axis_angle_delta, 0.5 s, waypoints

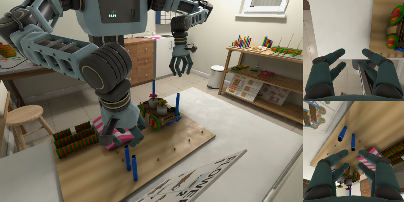R 537 -228 132, -18 19 -97, -72 -69 0, 22, tips 19 -19 131, 19 19 131, -19 19 131, -19 -19 131. L 325 199 161, 17 -1 -99, -1 -100 0, 38, tips 19 27 131, 19 -27 131, -19 -27 131, -19 27 131. Base. Camera 829 -360 429, -69 51 -51, 59 80 0

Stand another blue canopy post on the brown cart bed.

right position: -0.1 0.1 -2.1; gripper: 2.2; index: 0.0 0.0 0.0; middle: 0.0 -0.1 0.0; ring: 0.0 0.0 0.0
left position: 0.0 0.0 0.0; rotation: -1.00 -0.01 0.02 0.1; thumb: 0.0 -0.1 0.0; index: 0.0 0.0 0.0; middle: 0.0 0.1 0.0; ring: 0.0 0.0 0.0
base: 0.0 0.0 0.0
